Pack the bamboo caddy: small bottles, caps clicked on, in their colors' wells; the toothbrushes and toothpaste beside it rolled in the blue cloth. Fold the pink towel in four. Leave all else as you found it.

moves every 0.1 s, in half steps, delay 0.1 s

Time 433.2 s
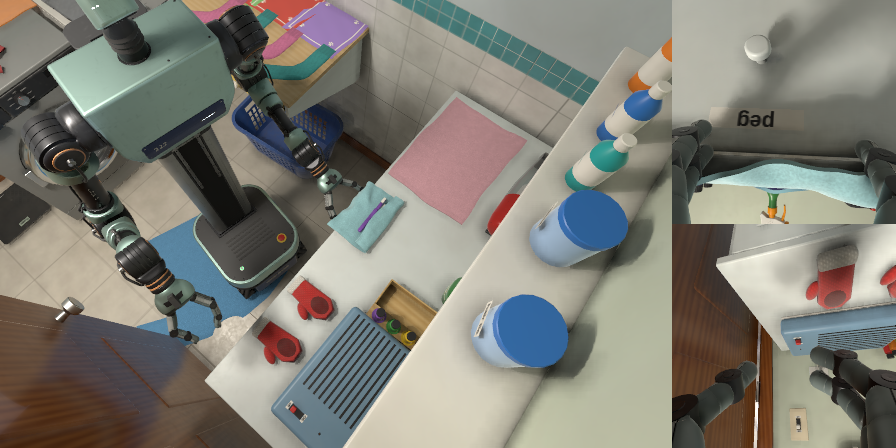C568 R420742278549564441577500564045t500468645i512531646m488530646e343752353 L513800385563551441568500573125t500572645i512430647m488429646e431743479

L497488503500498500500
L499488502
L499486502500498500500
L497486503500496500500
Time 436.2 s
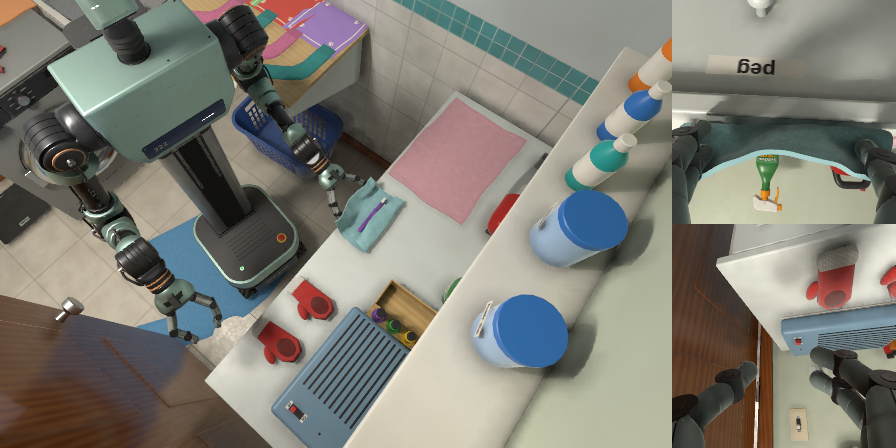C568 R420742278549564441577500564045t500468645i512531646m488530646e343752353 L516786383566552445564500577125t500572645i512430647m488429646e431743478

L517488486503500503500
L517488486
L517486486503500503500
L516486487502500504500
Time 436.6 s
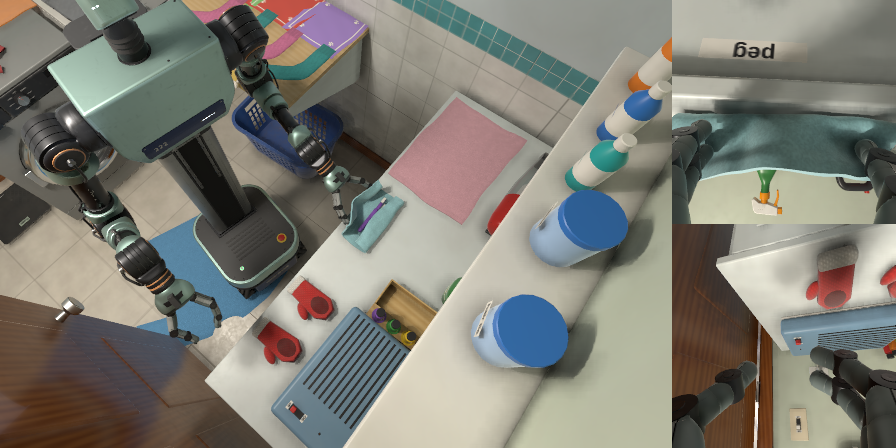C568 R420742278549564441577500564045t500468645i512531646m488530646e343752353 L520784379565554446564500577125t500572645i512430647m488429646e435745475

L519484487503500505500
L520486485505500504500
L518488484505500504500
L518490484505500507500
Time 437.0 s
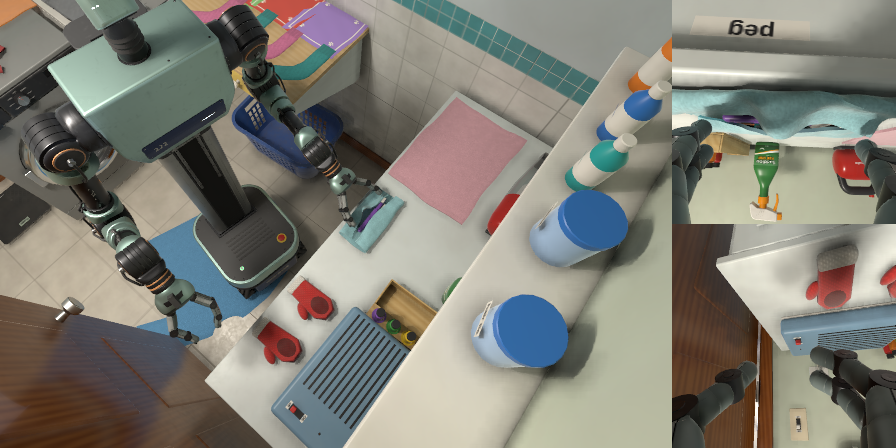C568 R420742278549564441577500564045t500468645i512531646m488530646e343752353 L524781376563557448564500577125t500572645i512430647m488429646e441747472

L519490484505500507500
L520492485505500507500
L519494487506500508500
L516494487506500508500
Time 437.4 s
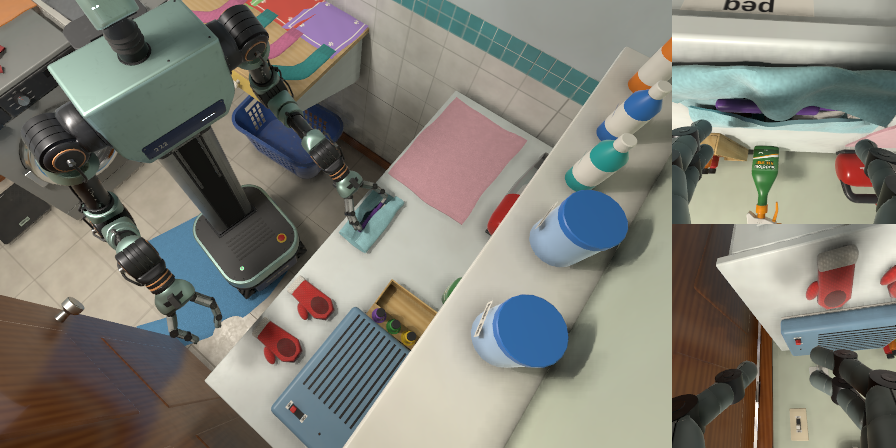C568 R420742278549564441577500564045t500468645i512531646m488530646e343752353 L529780372560562450564500577125t500572645i512430647m488429646e447749467

L516494487505500507500
L516496487505500507500
L517496486506500508500
L517498486508500506500
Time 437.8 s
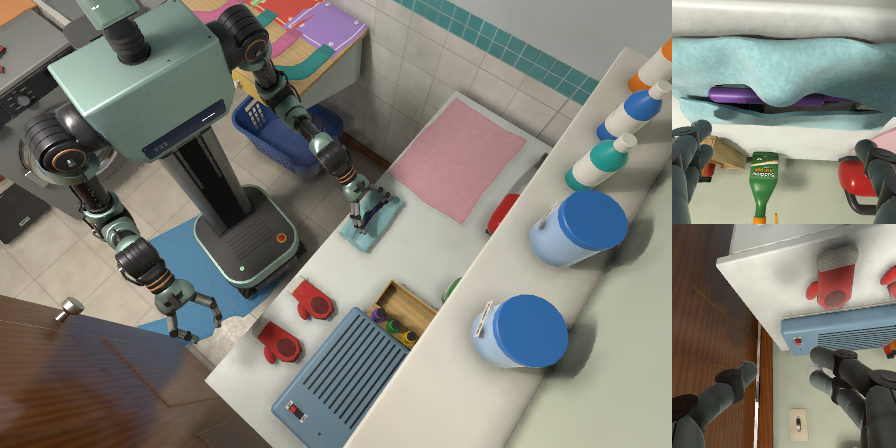C568 R420742278549564441577500564045t500468645i512531646m488530646e343752353 L532780369557568453564500577125t500572645i512430647m488429646e453750462

L518496484506500505500
L517498486505500507500
L518498484506500508500
L520498485506500508500
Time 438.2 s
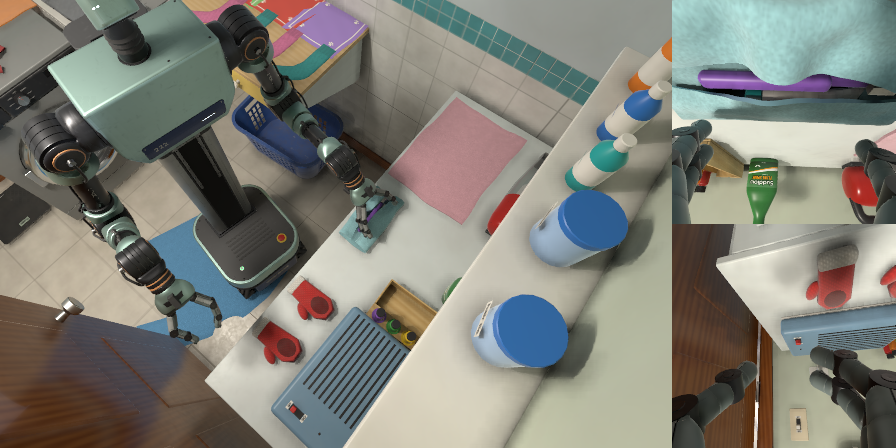C568 R420742278549564441577500564045t500468645i512531646m488530646e343752353 L537780366553573456564500577125t500572645i512430647m488429646e459751456

L518496484505500507500
L519498484505500507500
L518498484505500507500
L520498485506500508500
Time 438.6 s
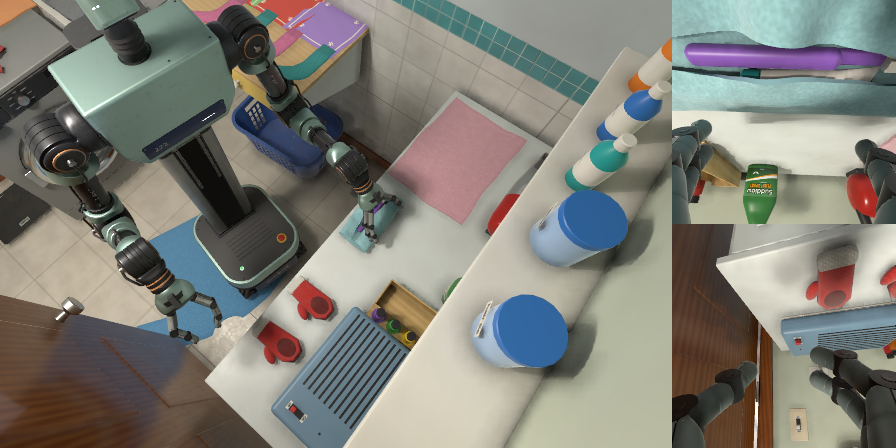C568 R420742278549564441577500564045t500468645i512531646m488530646e343752353 L541780362549577459564500577125t500572645i512430647m488429646e464751449

L520498485506500508500
L520498483505500507500
L520498483506500505500
L518496484506500505500
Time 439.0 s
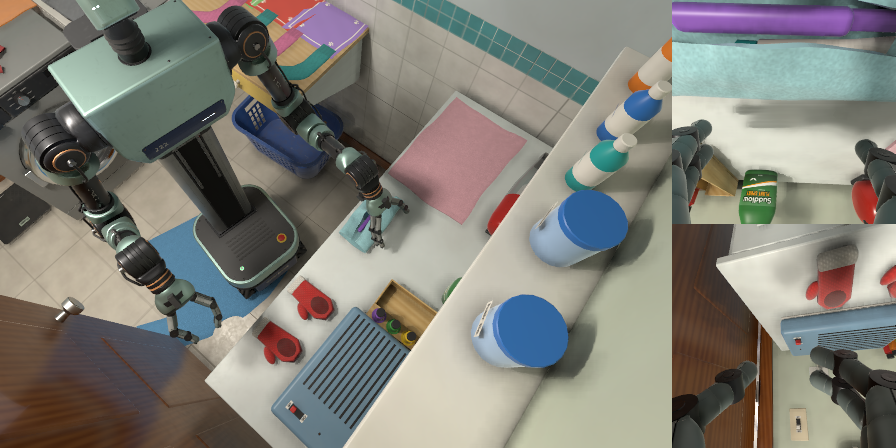C568 R420742278549564441577500564045t500468645i512531646m488530646e343752353 L545780358545581463564500577125t500572645i512430647m488429646e470749442

L516494487503498505500
L515492489503500505500
L512492492
L507492495502500501500
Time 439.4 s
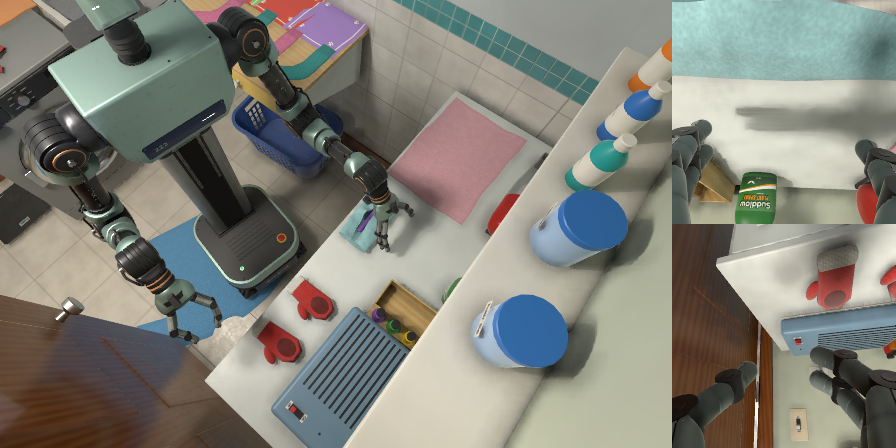C568 R420742278549564441577500564045t500468645i512531646m488530646e343752353 L549779355541584466564500577125t500572645i512430647m488429646e475747436

L501496498
L500498500
hold
hold
L489474509506500508500
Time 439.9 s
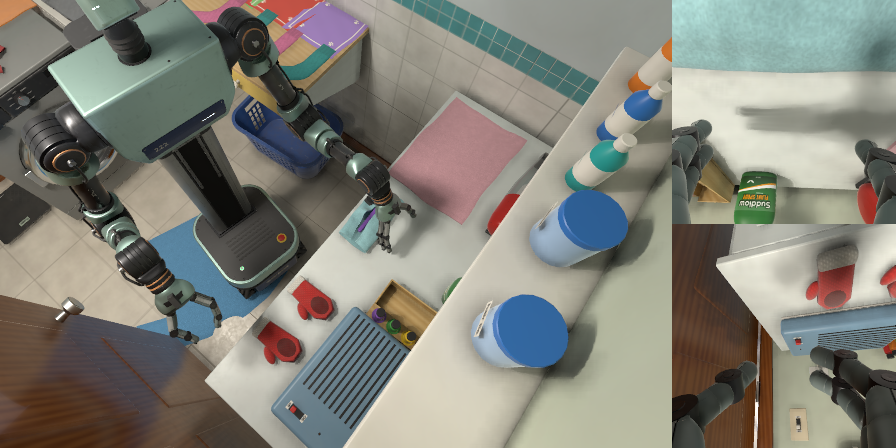C568 R420742278549564441577500564045t500468645i512531646m488530646e343752353 L550779355541585466564500577125t500572645i512430647m488429646e476747434

L479452516511500515500
L466444529519500521500
L454452540522500526500
L443460546524500531500
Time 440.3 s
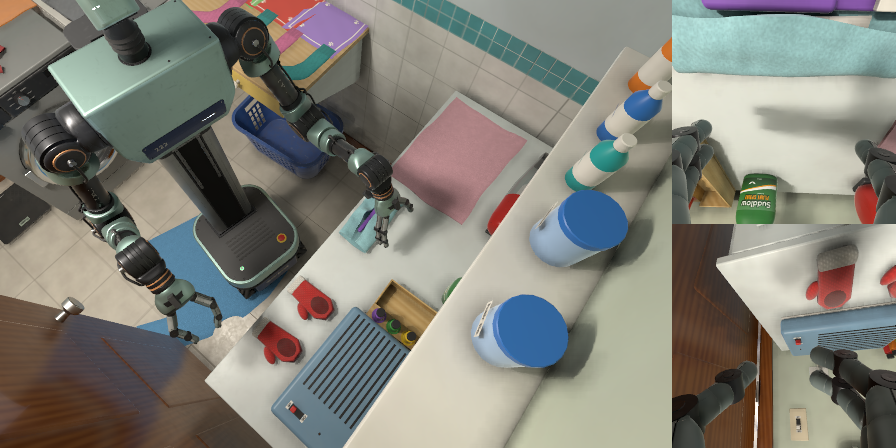C568 R420742278549564441577500564045t500468645i512531646m488530646e343752353 L546772358533590473564500577125t500572645i512430647m488429646e479745432

L439474551524500531500
L448486543520500522500
L463494532514500514500
L477498518508500509500
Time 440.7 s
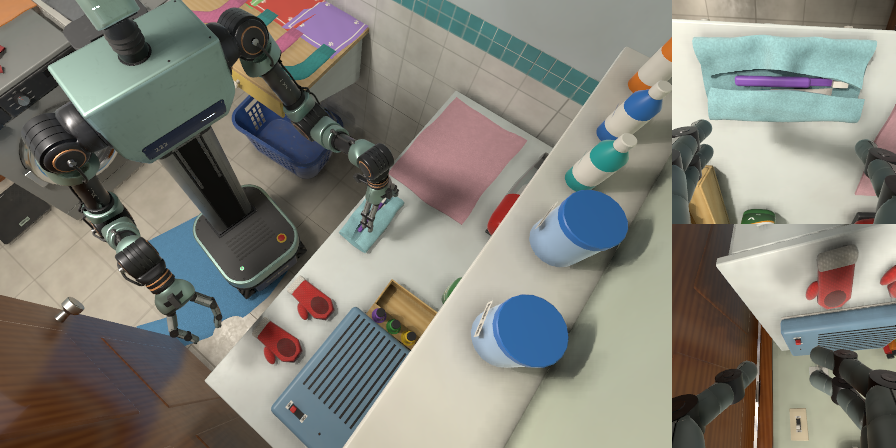C568 R420742278549564441577500564045t500468645i512531646m488530646e343752353 L534766368515598488564500577125t500572645i512430647m488429646e482744432

hold
hold
hold
L491502508494500495500
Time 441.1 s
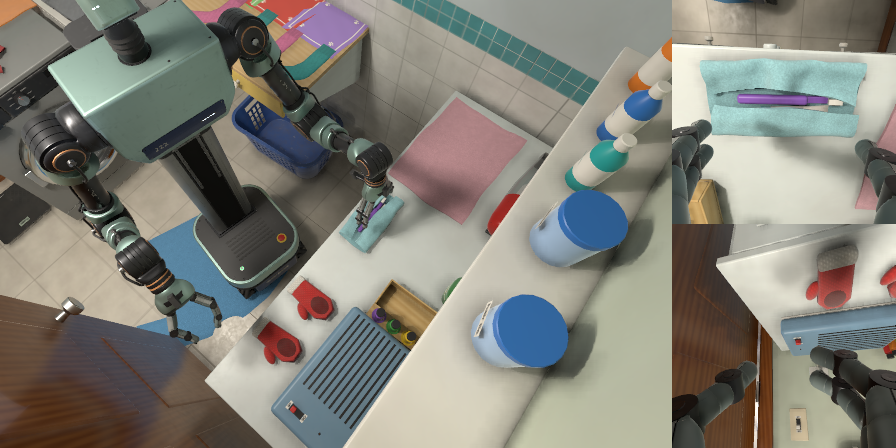C568 R420742278549564441577500564045t500468645i512531646m488530646e343752353 L531766370511599491564500577125t500572645i512430647m488429646e482744432

L483508517486498488500
L476522522479498482500
L472538524474500478500
L474554522472500477500
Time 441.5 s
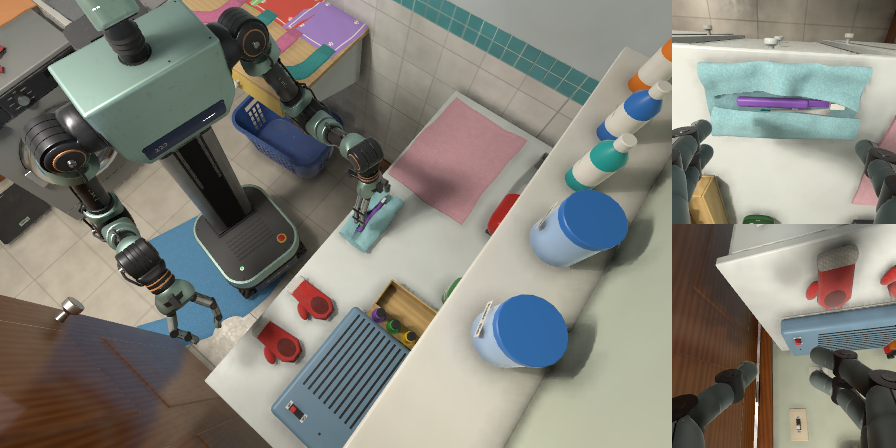C568 R421742278549564441577500564045t500468645i512531646m488530646e343752353 L529769372519597483563502578125t500572645i512430647m488429646e477746442

L479564519475500477500
L484560513481500482500
L489546507488500490500
L496526505494498495500
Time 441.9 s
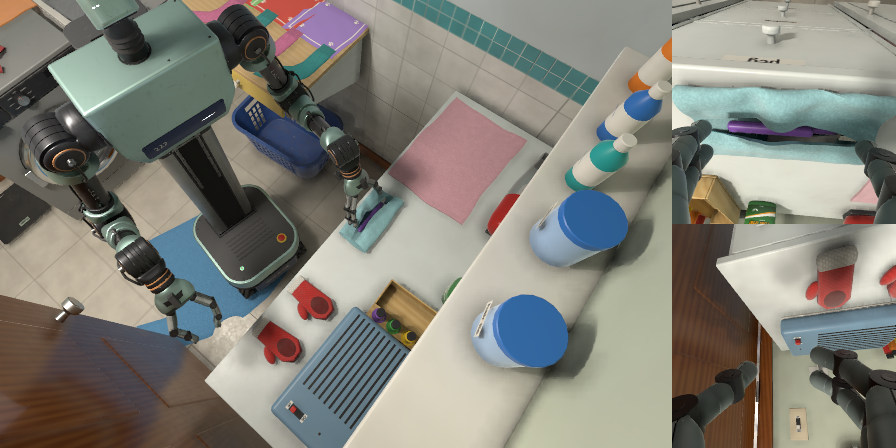C568 R420742278549564441577500564045t500468645i512531646m488530646e343752353 L525781376533588467564505577125t500572645i512430647m488429646e464749460

L499508502
hold
hold
L499502502
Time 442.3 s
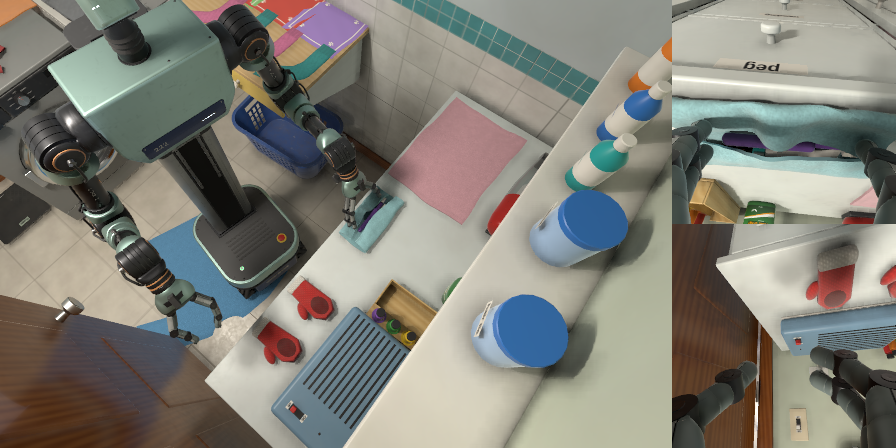C568 R421742278549564441577500564045t500468645i512531646m488530646e343752353 L524785376535587465563506577125t500572645i512430647m488429646e461749462

L497506503500502500500
L493506505
L489504509500500497500
L481502516498500496500
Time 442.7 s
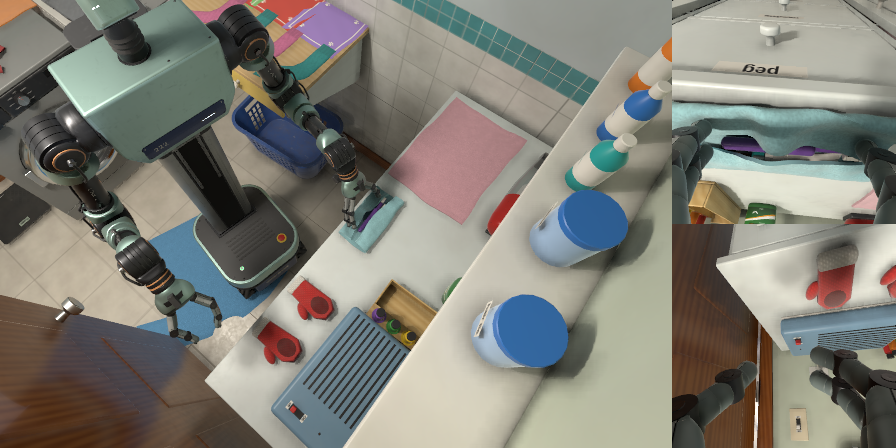C568 R420742278549564441577500564045t500468645i512531646m488530646e343752353 L524786376535587465564506577125t500572645i512430647m488429646e460749463

L474500522
L472500524497500497500
L474500522495500496500
L475500521495500496500
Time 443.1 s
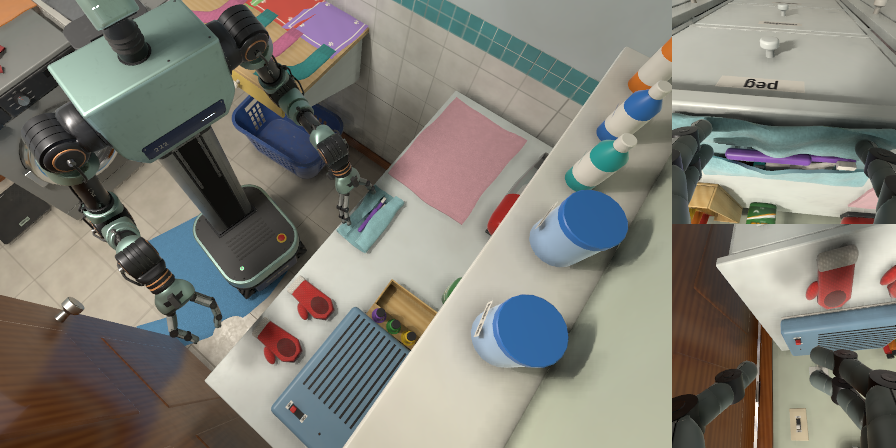C568 R420742278549564441577500564045t500468645i512531646m488530646e343752353 L519786380537585463564505577125t500572645i512430647m488429646e456748468

L475500521495500493500
L475502521495500493500
L474506522494500495500
L472506521494500495500
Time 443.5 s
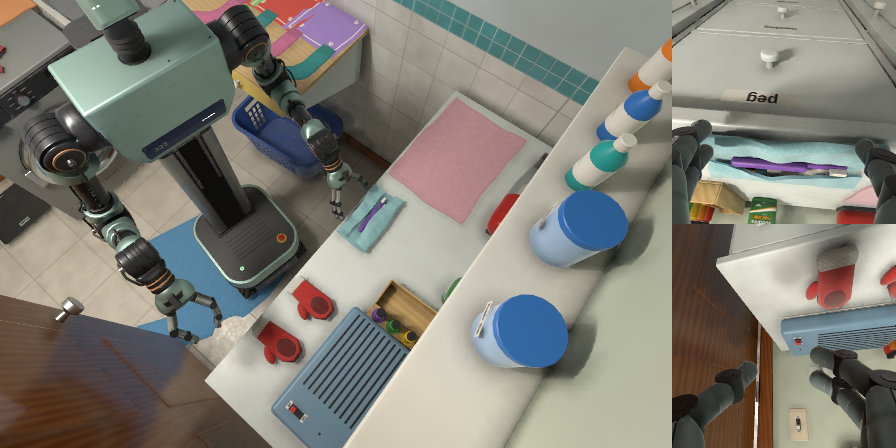C568 R420742278549564441577500564045t500468645i512531646m488530646e343752353 L514787385540582460564505577125t500572645i512430647m488429646e450746476

L474506522494498492500
L474506522494498492500
L474508522494500492500
L475510521494500492500
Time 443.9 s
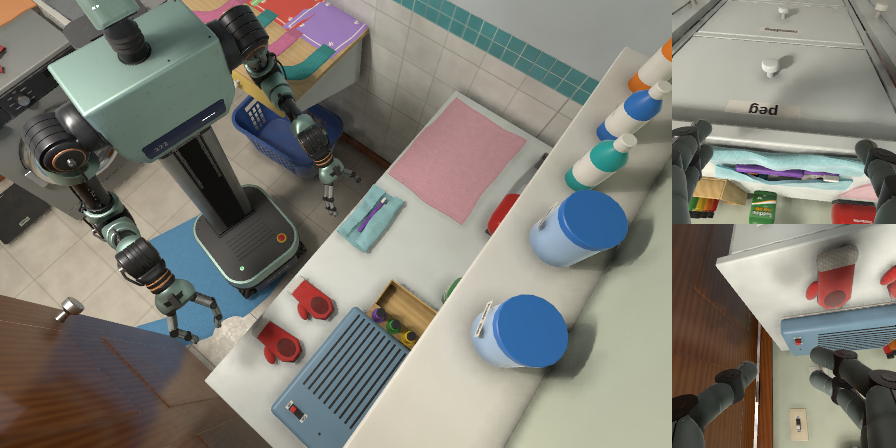C568 R420742278549564441577500564045t500468645i512531646m488530646e343752353 L509788389545579457564506577125t500572645i512430647m488429646e441743482

L476512519492500494500
L479516516494502492500
L482520516498502490500
L484520513499502492500
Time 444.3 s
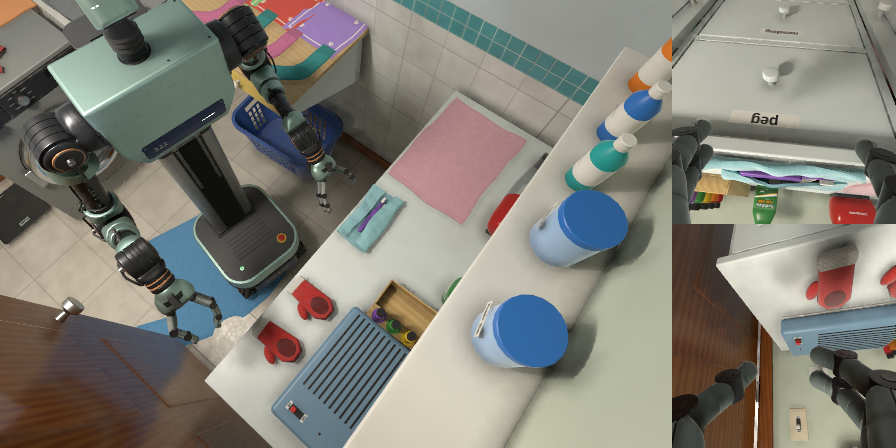C568 R420742278549564441577500564045t500468645i512531646m488530646e343752353 L504791393549574453565506576125t500572645i512430647m488429646e433739487

L488518511501504493500
L491516508
L492514506500502497500
hold
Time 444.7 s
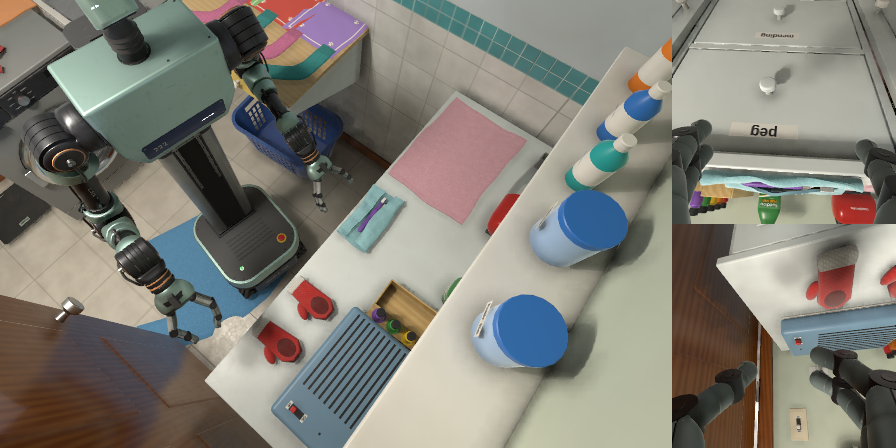C568 R420742278549564441577500564045t500468645i512531646m488530646e343752353 L501795395551571452566502575125t500572645i512430647m488429646e428737487

hold
hold
L508476494502498504500
L520452485504498508500
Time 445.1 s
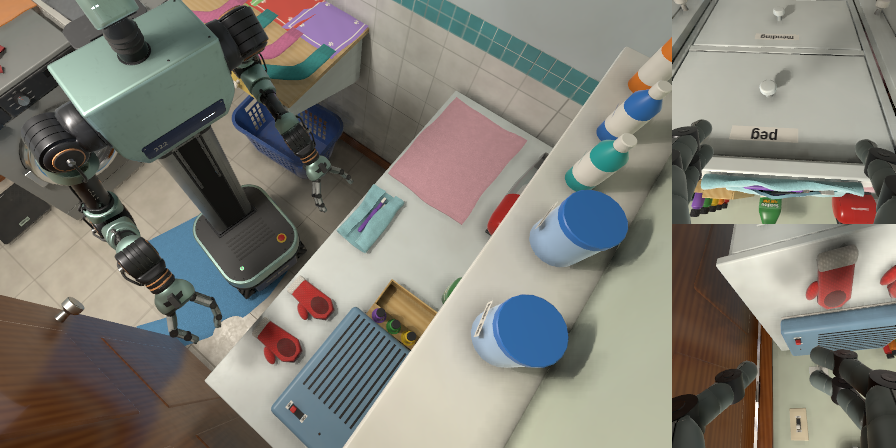C568 R420742278549564441577500564045t500468645i512531646m488530646e343752353 L501796395552571452567502574125t500572645i512430647m488429646e427737487

L535436474504496511500
L545438465507496514500
L553452456510496516500
L561470449513498519500
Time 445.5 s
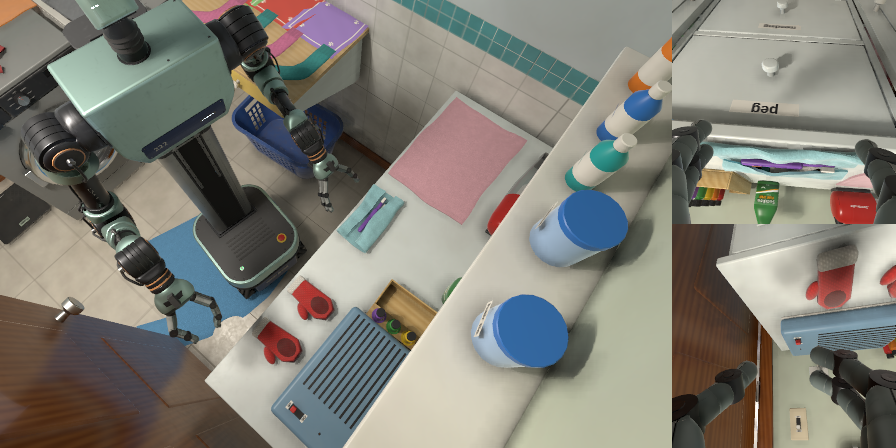C568 R420742278549564441577500564045t500468645i512531646m488530646e343752353 L508785390547576456565504576125t500572645i512430647m488429646e440741485

L566488446516498518500
L565498448514498517500
L546510458511496512500
L525518477508496506500
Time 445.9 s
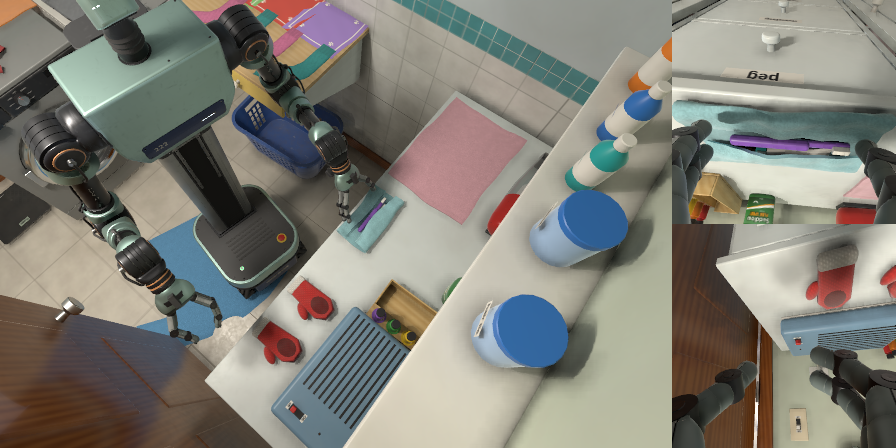C568 R421742278549564441577500564045t500468645i512531646m488530646e343752353 L522782379537586465563505578125t500572645i512430647m488429646e459748465

L509512492
hold
L499498502
hold
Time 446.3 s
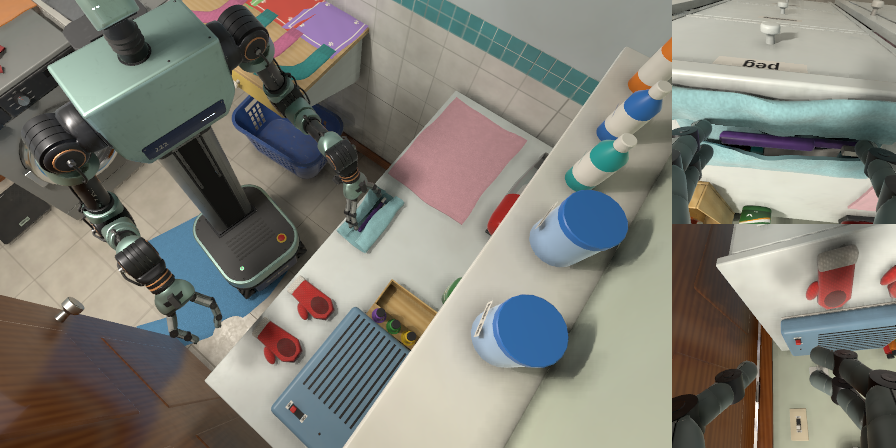C568 R420742278549564441577500564045t500468645i512531646m488530646e343752353 L525784376535588468561504579125t500572645i512430647m488429646e461750458

L500500500
L499504502
L497508503
L493508505497500500500
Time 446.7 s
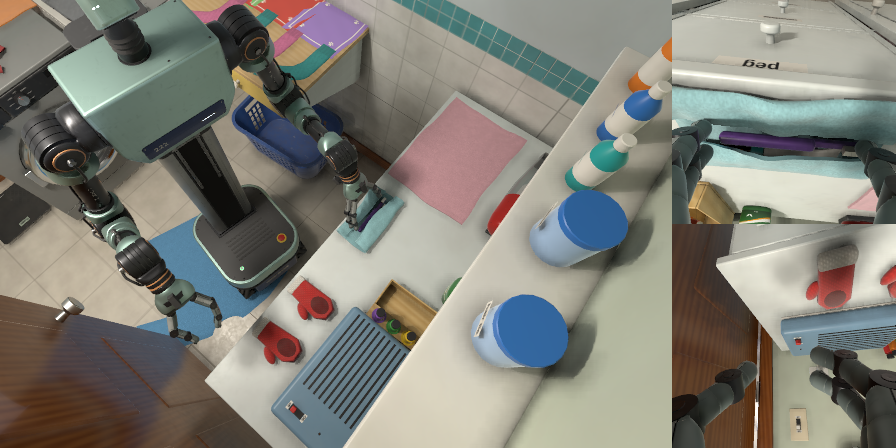C568 R420742278549564441577500564045t500468645i512531646m488530646e343752353 L525785375535588468561504579125t500572645i512430647m488429646e461750458

L492506506
L485504511
L479500519498500499500
L475500521497498497500
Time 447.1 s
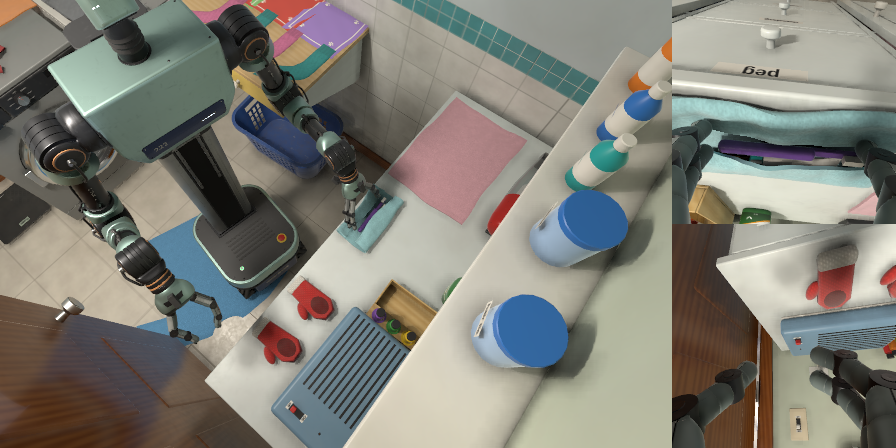C568 R420742278549564441577500564045t500468645i512531646m488530646e343752353 L523787377535588467561505579125t500572645i512430647m488429646e459750461

L475500521495498496500
L475500521495500496500
L478500520497500495500
L478502520497500495500t500500501
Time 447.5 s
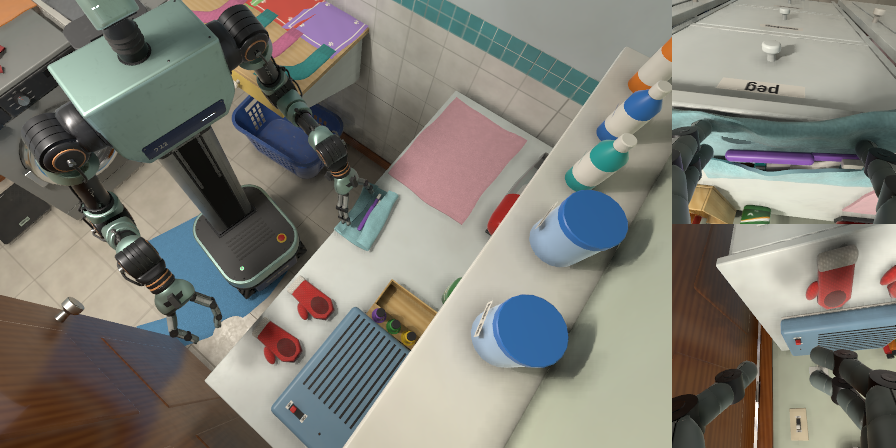C568 R420742278549564441577500564045t500468645i512531646m488530646e343752353 L518787381537586465561506579125t500572645i512430647m488429646e454749467

L476506519495500496500
L479510516494500495500
L482514516494498492500
L483516514494498492500
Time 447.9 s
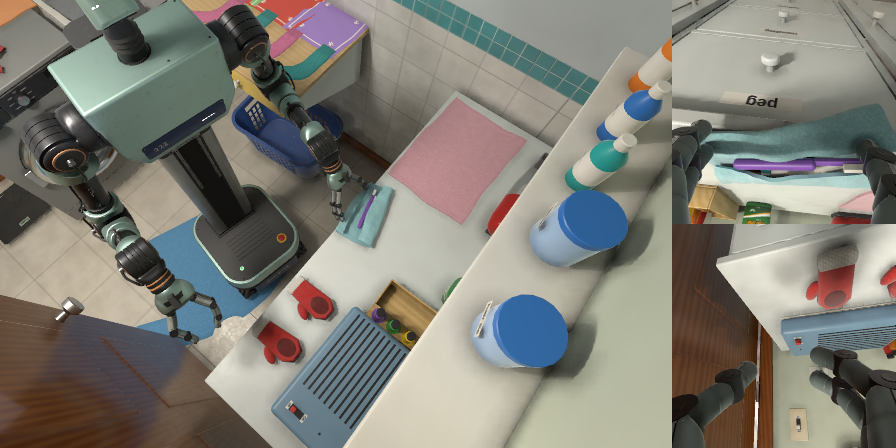C568 R420742278549564441577500564045t500468645i512531646m488530646e343752353 L514788384540583463561506579125t500572646i512430647m488429646e448747473

L483516514492500494500
L483516514492502494500
L484514516494502492500t500500499
L483514514494502492500
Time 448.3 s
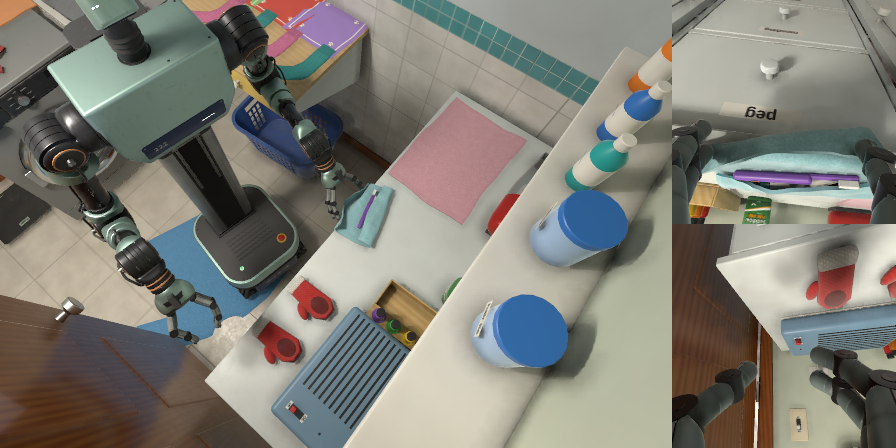C568 R420742278549564441577500564045t500468645i512531646m488530646e343752353 L511792387545579459561507579125t500572646i512430647m488429646e441745478

L483512514494502492500
L483512514494502492500
L481514516496502492500
L480512517499504492500
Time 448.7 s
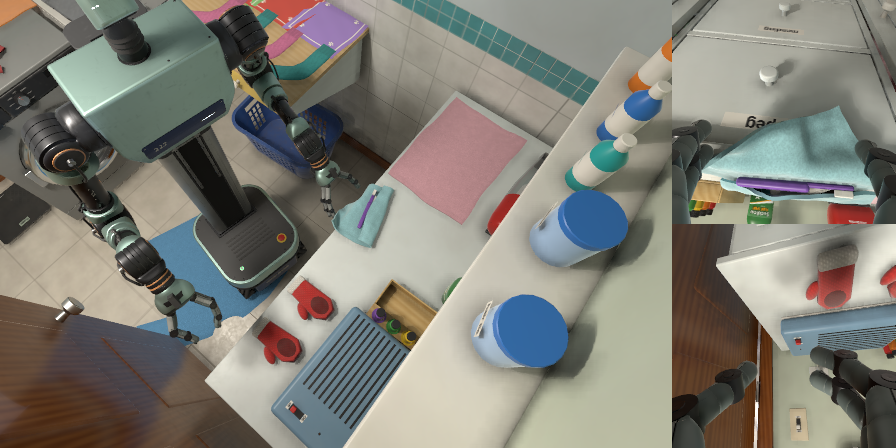C568 R420742278549564441577500564045t500468645i512531646m488530646e343752353 L507795390549575454563507578125t500571645i512430647m488429646e435742482

L479512516499504492500
L480510515498504493500
L482510516498504493500
L487508512
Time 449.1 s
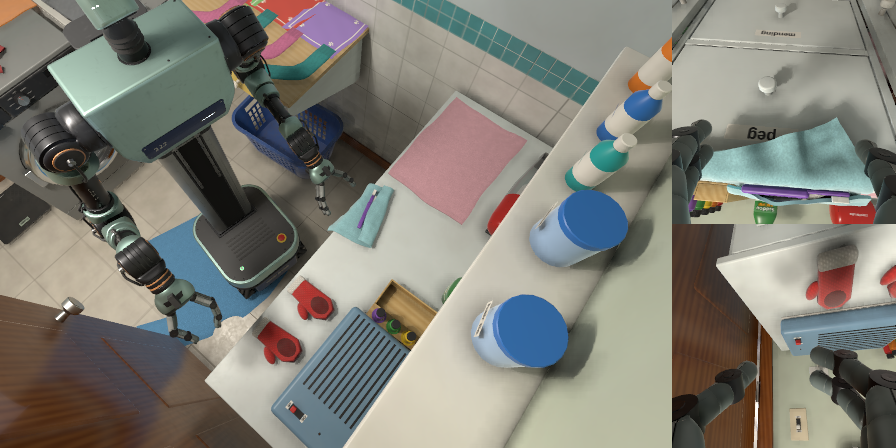C568 R420742278549564441577500564045t500468645i512531646m488530646e343752353 L503798393551571452565504576125t500572645i512430647m488429646e428739485

L489506509498502496500
hold
L497500503
hold
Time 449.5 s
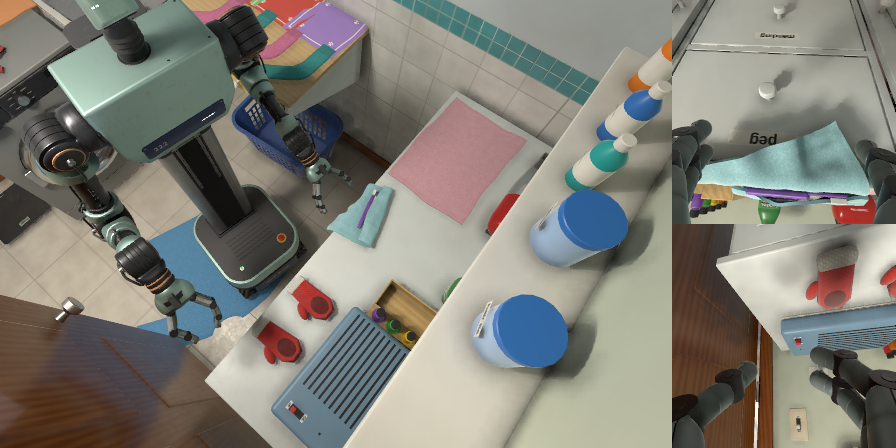C568 R420742278549564441577500564045t500468645i512531646m488530646e343752353 L501799395553569451566503575125t500572645i512430647m488429646e426737486

hold
hold
hold
hold
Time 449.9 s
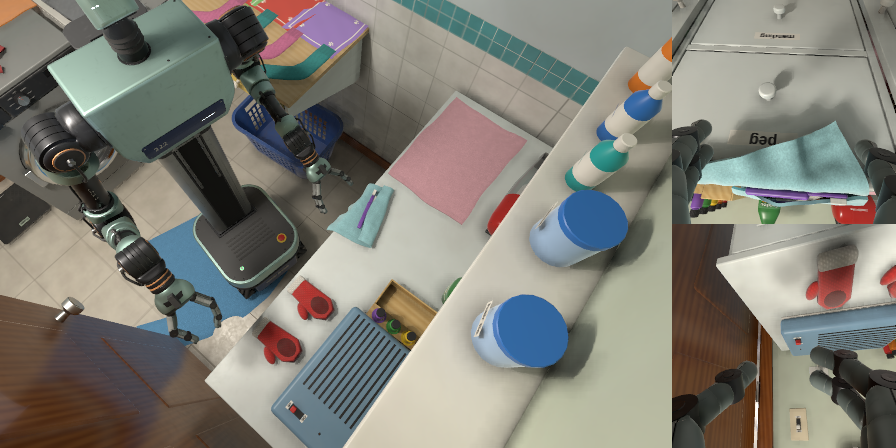C568 R420742278549564441577500564045t500468645i512531646m488530646e343752353 L501799395553569451566503575125t500572645i512430647m488429646e426737486

hold
hold
hold
hold
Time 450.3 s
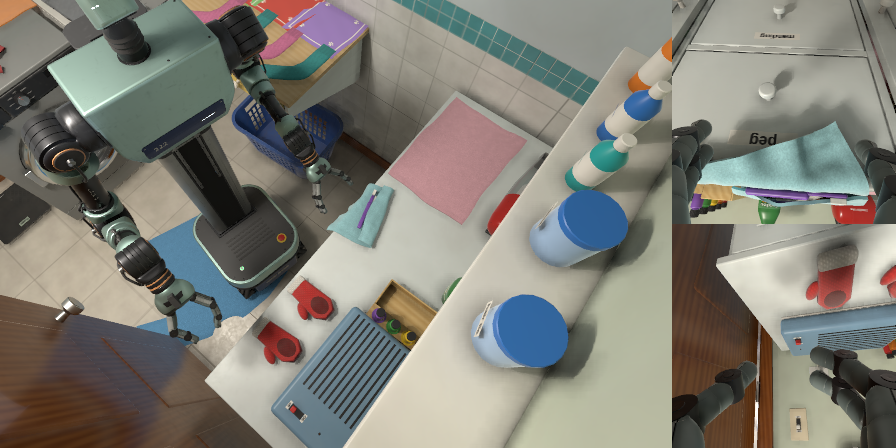C568 R420742278549564441577500564045t500468645i512531646m488530646e343752353 L501799395553569451566503575125t500572645i512430647m488429646e426737486

L506472500500496506500
L514444499501494511500
L524426494501492517500
L536422488502490523500
